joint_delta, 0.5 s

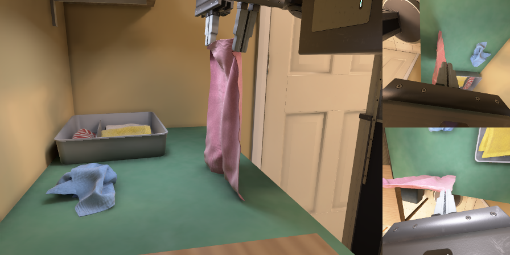R joints 115 18 -96 120 -71 13 -5, 444 -62 348, 10 17 -98, 35 -93 -12, 2. L joints 114 33 -100 130 -69 10 100, 437 149 328, 11 -20 -97, 99 3 11, 2. Torso joints 784. Base. Camera 617 674 301, -16 -96 -24, -99 16 0

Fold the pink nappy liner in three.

R516508540524490565696503 L528509529530500573543498 B500500500
